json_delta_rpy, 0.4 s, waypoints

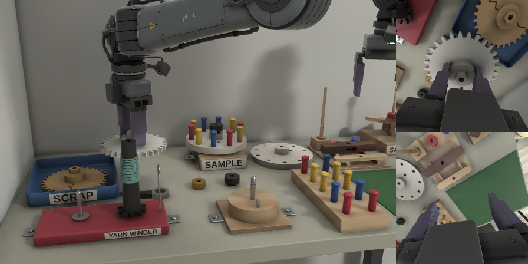R 391 28 184, 0 0 -100, 0 -100 0, 94. L 200 546 110, 0 0 -100, 71 71 0, 44. Base. Camera -595 263 388, 94 17 -31, 18 -98 0

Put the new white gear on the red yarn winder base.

{"right": {"position": {"x": -0.2, "y": 0.1, "z": 0.0}}, "left": {"position": {"x": -153.7, "y": 54.3, "z": 0.1}, "rotation": {"roll": 0.2, "pitch": -0.2, "yaw": 18.8}, "grip": 0.36}, "base": {"forward": 0.2, "left": 0.0, "turn_left": 0.0}}
